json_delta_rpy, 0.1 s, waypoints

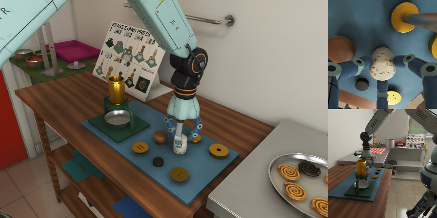R 491 -176 864, 0 0 -100, -28 -96 0, 38, tips 0 -28 146, 24 14 147, -21 12 147. Base. Camera -71 -401 1312, 77 40 -50, 48 -88 4

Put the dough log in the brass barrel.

{"arm": {"position": {"x": 0.0, "y": 0.0, "z": -0.2}, "grip": 0.16, "thumb": {"thumb_x": 0.0, "thumb_y": 3.0, "thumb_z": -1.0}, "index": {"index_x": -3.6, "index_y": -1.5, "index_z": -1.5}, "middle": {"middle_x": 4.5, "middle_y": -2.4, "middle_z": -1.4}}, "base": {"forward": -0.1, "left": 0.7, "turn_left": 0.0}}
